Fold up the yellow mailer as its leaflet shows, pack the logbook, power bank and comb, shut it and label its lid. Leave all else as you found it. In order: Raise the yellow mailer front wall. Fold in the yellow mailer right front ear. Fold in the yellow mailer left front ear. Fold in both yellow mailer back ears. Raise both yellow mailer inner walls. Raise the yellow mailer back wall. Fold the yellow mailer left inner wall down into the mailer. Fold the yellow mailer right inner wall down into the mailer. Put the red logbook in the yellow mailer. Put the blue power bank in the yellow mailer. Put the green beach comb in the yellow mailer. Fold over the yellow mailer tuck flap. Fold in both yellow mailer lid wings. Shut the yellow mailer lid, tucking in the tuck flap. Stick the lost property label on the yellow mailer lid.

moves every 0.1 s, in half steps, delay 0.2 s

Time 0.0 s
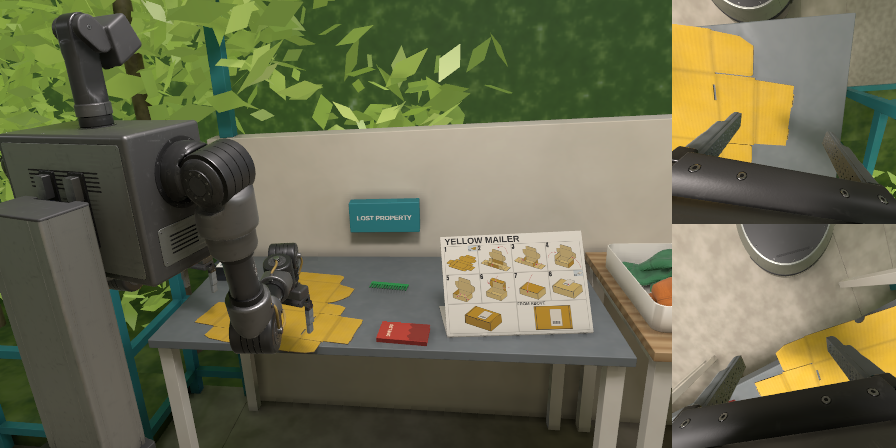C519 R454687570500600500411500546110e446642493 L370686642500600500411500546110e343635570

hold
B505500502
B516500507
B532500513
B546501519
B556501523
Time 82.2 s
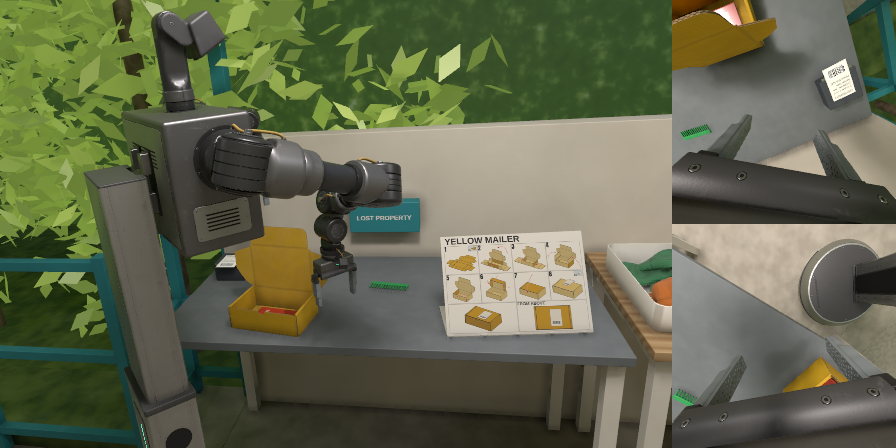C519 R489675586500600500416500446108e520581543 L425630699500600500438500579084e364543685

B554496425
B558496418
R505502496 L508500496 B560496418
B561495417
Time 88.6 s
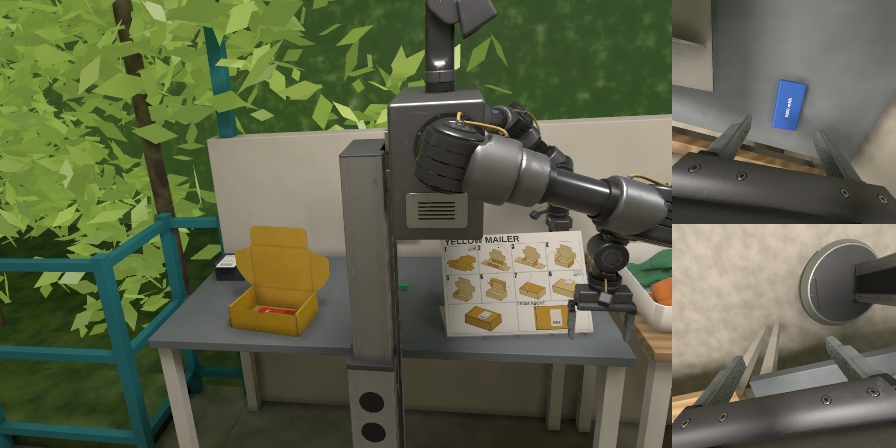C519 R640675515500600500402500519108e633581460 L676684666500600500510500599084e632569661

hold
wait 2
L500502500
hold
hold
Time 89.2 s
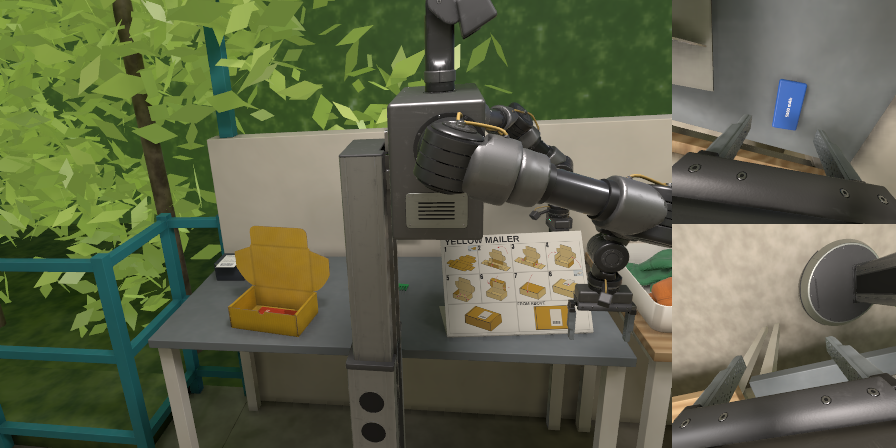C519 R640675515500600500402500519108e633581460 L676684665500600500510500599084e632569661

hold
L501546506500494500500
L504592512500492500500
L503626514500492500500
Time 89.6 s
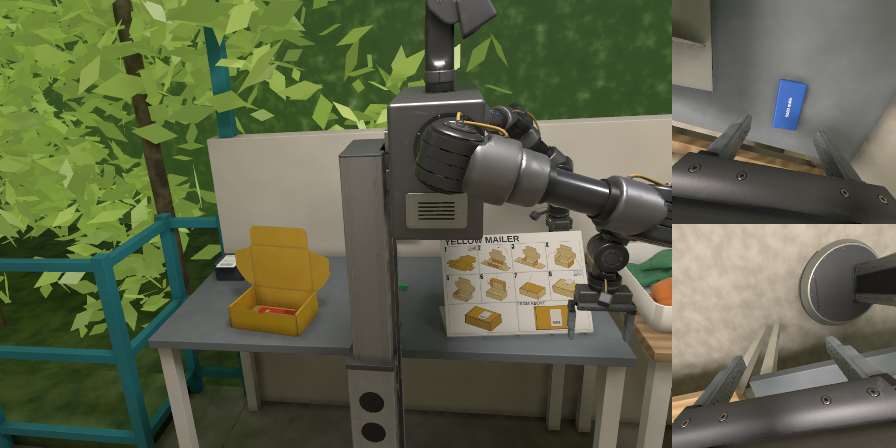C519 R640675515500600500402500519108e633581460 L676685666500600500510500599084e633569661

L505620511500494500500
L501592506
L500554500
L498526499
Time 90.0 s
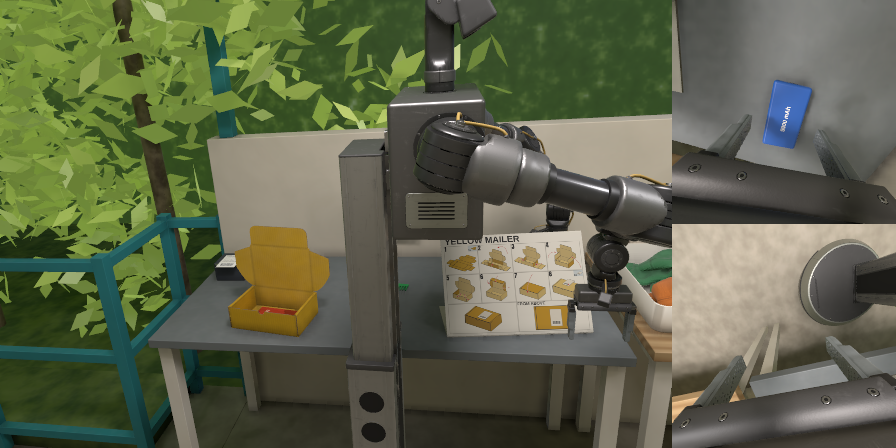C519 R641675515500600500402500519108e633581460 L677704668500600500505501600084e636589648

L499516497
hold
hold
hold
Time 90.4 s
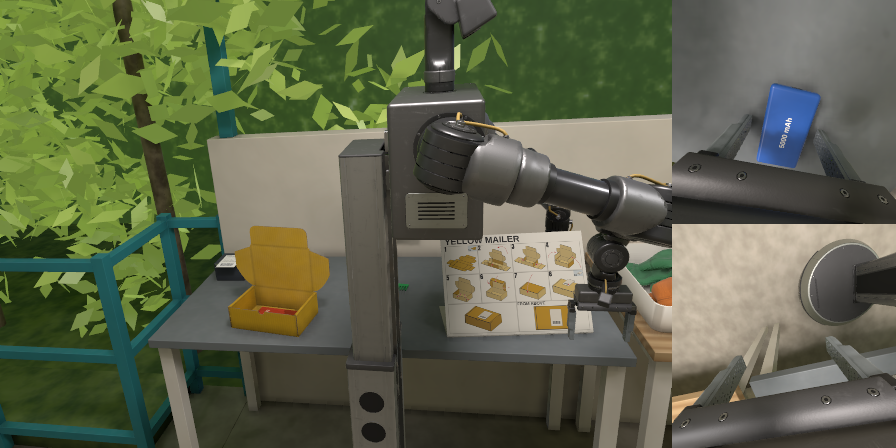C519 R640675515500600500402500519108e633581460 L676712668500600500505500600084e635601639

L500500500500500500460
L498498499500500500460
L498498499500500500460
L500498500500500500460
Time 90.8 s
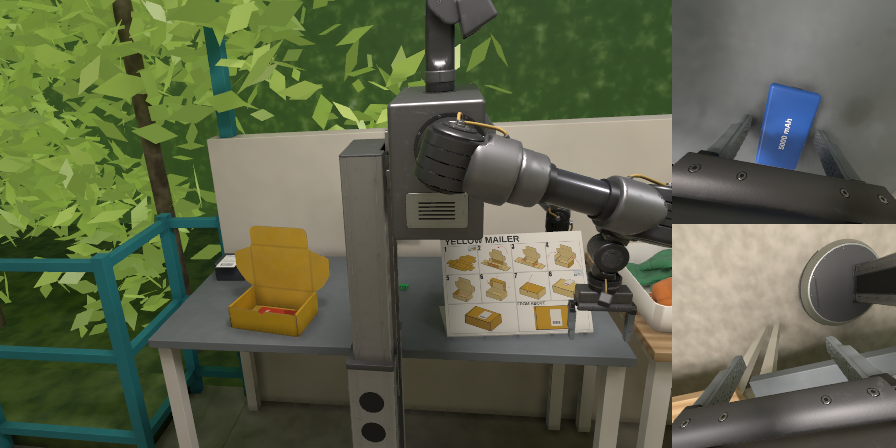C519 R641675515500600500402500519108e633581460 L677713668500600500505500600083e635602638

L500500500500500500460
L500500500500500500490
L500500500500500500490
L500500500500500500490
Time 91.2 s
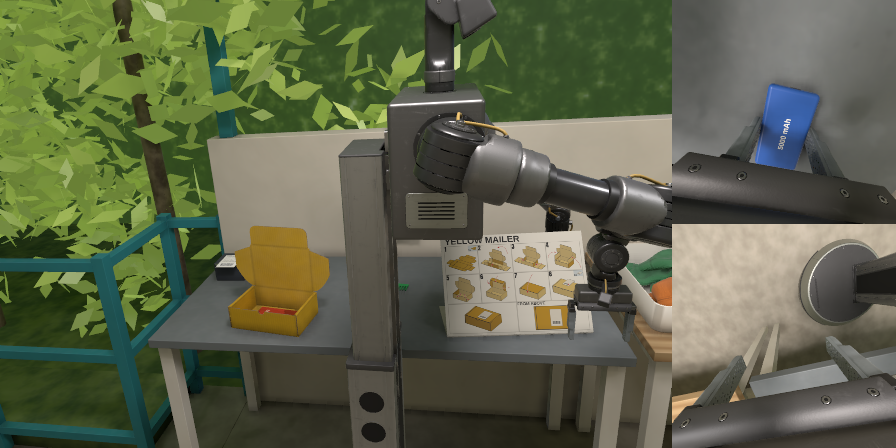C519 R640675515500600500402500519108e633581460 L677713668500600500505500600057e635602638

hold
hold
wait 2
R507480466500502500464 L498460499
R514464430500504500500e506462431 L499418497500502500500
